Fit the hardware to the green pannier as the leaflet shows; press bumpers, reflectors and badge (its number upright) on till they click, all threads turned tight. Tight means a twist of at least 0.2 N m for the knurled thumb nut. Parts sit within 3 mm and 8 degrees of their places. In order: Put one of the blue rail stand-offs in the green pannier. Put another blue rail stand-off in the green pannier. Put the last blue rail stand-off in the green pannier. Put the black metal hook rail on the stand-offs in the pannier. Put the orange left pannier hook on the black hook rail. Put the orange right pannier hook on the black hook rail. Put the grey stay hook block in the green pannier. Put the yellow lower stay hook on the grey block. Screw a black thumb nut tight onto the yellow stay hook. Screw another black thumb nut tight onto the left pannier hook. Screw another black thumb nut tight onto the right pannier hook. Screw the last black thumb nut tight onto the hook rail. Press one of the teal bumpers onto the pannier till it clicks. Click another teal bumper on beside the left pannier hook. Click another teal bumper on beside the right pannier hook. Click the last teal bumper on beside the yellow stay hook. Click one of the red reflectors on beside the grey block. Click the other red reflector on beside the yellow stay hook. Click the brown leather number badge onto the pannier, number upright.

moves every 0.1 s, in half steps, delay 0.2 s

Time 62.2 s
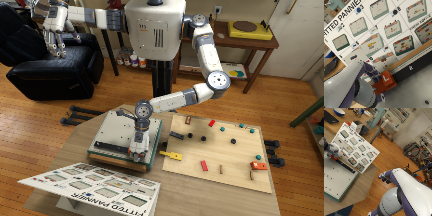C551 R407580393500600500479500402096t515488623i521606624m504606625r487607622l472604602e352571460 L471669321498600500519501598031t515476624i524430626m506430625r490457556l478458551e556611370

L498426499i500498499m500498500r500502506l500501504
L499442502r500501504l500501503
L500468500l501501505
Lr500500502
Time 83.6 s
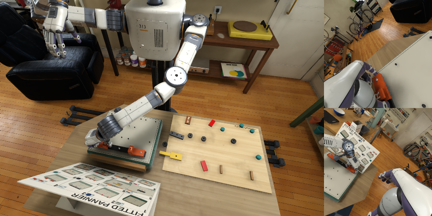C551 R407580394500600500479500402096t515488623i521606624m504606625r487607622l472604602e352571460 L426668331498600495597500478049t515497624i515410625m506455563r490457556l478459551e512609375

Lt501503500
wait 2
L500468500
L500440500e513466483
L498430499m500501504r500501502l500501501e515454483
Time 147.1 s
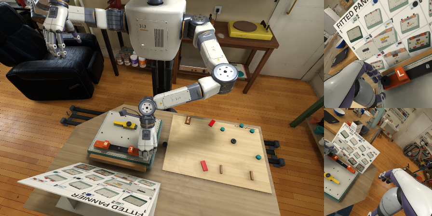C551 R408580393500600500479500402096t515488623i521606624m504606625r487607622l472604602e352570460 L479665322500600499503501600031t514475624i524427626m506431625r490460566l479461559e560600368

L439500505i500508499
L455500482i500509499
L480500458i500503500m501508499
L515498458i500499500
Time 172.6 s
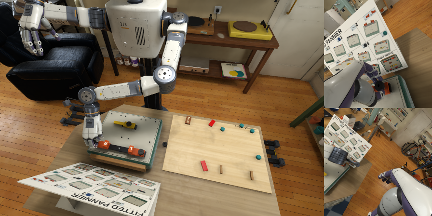C551 R383580399500600500479500402096t515488623i521606624m504606625r487607622l472604602e327571465 L420662332498600498496502600020t515469624i523435625m506434625r490457556l478458551e502608376

L500512500
L500512500
L500512500
L500510500
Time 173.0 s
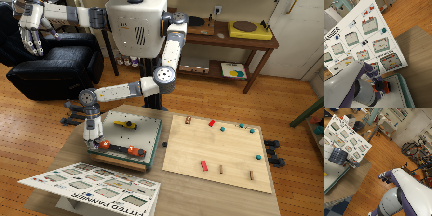C551 R383580399500600500479500402096t515488623i521606624m504606625r487607622l472604602e327571465 L420664332499600499496501600020t515469624i523435625m506434625r490457556l478458551e502609376

hold
L500500500
hold
hold
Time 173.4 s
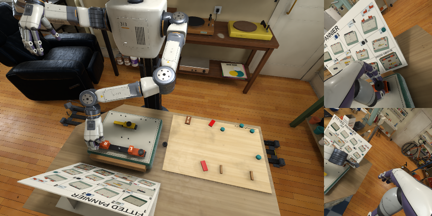C551 R383580399500600500479500402096t515488623i521606624m504606625r487607622l472604602e327571465 L420665332499600499496501600020t515469624i523435625m506434625r490457556l478458551e502609376

hold
hold
hold
L502502501500528500500
L502502501500556500500
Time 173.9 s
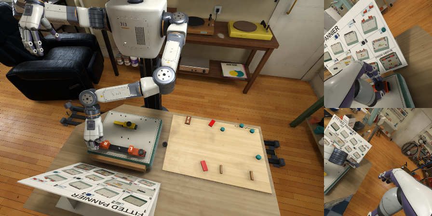C551 R383580399500600500479500402096t515488623i521606624m504606625r487607622l472604602e327571465 L420665332499600499496501600020t515469624i523435625m506434625r490457556l478458551e502609376

L502502499502572501500
L502500499502570501500t501492498i500505499m500504499e554488490
L501500498501548498500t500497500i500502500m500501500
L497502497501522496500t499501500i500499500m500499500
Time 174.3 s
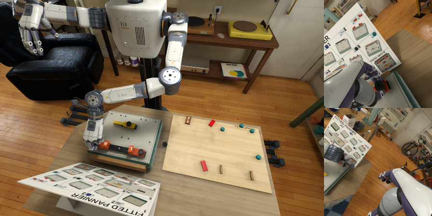C551 R383580399500600500479500402096t515488623i521606624m504606625r487607622l472604602e327571465 L421665332499600500531500595020t516469624i523435625m506434625r490457556l478458551e512609374

L475500493t499503500i499497500m500497500
L457500489m500497500
L476498481i500499500m500499500
L514498477t501496499
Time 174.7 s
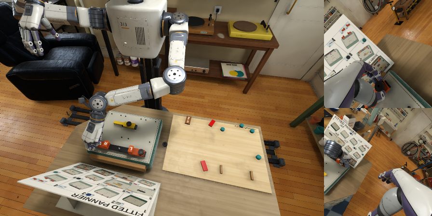C551 R383580399500600500479500402096t515488623i521606624m504606625r487607622l472604602e327571465 L418665331501600501546499589028t514475625i523432625m506432625r490457556l478458551e508607374

L544500472t500496499
L554500475t496494499
L556500498t492492498
L545500524t491488498
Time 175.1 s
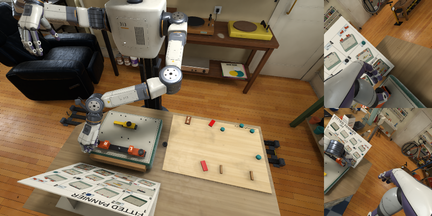C551 R382580399500600500479500402096t515488623i521606624m504606625r487607622l472604602e327571465 L419665329500600501546499589033t524479625i523432625m506431625r490457556l478458551e512608374

L506504541t496495499r500501501l500501501e519498499
L471502538t499502500i500499500r500501502
L450500534t500504501r500503503l501502505
L442500530t501504501i501506499r500502503
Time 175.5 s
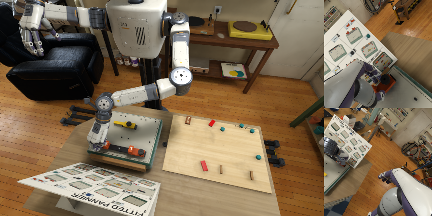C551 R383580398500600500479500402096t515488623i521606624m504606625r487607622l472604602e327571465 L426665332500600500545500589026t514470623i523429626m506431625r490458556l478459551e517608374

L450500501i500509499r500500502
L464500472r500500501
L497500456i500500501m501503499r500500502
L527500462i500498500l500500502
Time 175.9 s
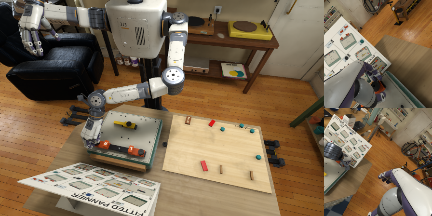C551 R382580399500600500479500402096t515488623i521606624m504606625r487607622l472604602e327571465 L416665334501600501545499589028t515475624i523432625m506430625r490460560l479461556e507608375

L545500470m500499500r500500502
L554500477r500500502l500500502e545494493
L554502500r500500502e553496495
L542502528t490491498r500500502e550498497
